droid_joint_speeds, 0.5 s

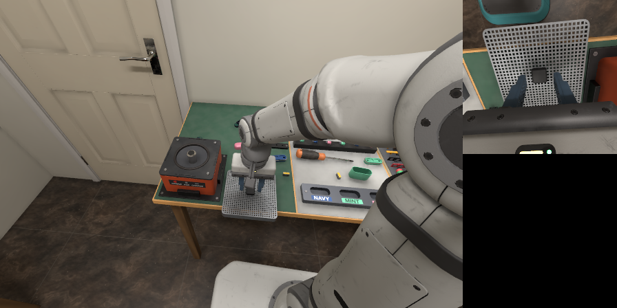R joints -28 1 135 0 43 26, 351 152 53, 0 0 -100, -3 100 0, 43. Torso joints 352. Base. Head 8 48. Camera 2 161 579, 66 9 -74, 14 -99 0

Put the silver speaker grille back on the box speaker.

[0.00, 0.08, 0.04, 0.00, -0.12, 0.00, 0.61, 0.000, 0.000, 0.000, 0.000, 0.00, 0.00]
